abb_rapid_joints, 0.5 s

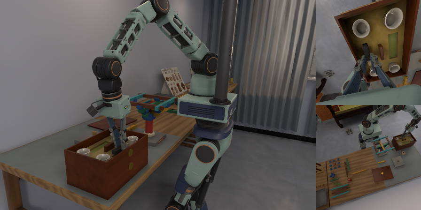R joints -54 47 26 91 -26 60 0, 196 459 936, 0 -21 -98, 100 1 0, 15. Torso joints 428. Base. Camera -245 1054 1273, 43 -87 -25, -89 -45 3
MoveAbsJ [-54.4,47.4,25.8,91.3,-25.6,59.7,0.1], vmax, fine, tool0;
g_MoveTo 14.9;
Set_torso [428.5];
Set_base [0.0,0.0,0.0];

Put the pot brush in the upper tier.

MoveAbsJ [-54.9,48.5,25.2,90.9,-26.0,59.7,0.5], vmax, fine, tool0;
g_MoveTo 0.0;
Set_base [0.0,0.2,0.0];
